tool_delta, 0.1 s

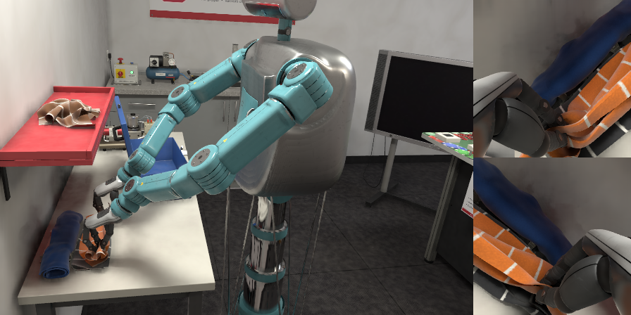R -396 715 1208, -9 100 -2, -98 -9 -18, 0, tips 15 37 125, 19 51 126, 5 51 126. L -362 716 1021, -9 100 -2, 98 9 18, 0, tips 13 -36 124, 24 -44 124, 5 -50 124. Base. Camera 768, 2 37 93, 100 -6 0

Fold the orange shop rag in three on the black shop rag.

R500492507503500500500t503523491i501485494m500493496 L500509507497500500500t504478492i495509496m500506497
